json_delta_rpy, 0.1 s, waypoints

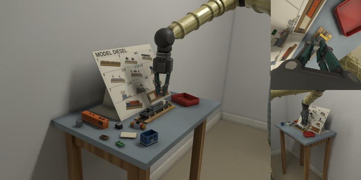R 576 -321 86, 0 3 -100, -99 -14 0, 16. Camera 268 616 395, 40 -86 -30, -90 -43 1

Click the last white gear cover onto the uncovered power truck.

{"arm": {"position": {"x": 8.2, "y": 75.0, "z": 3.5}, "rotation": {"roll": -1.8, "pitch": 0.3, "yaw": -17.2}, "grip": 0.08}}
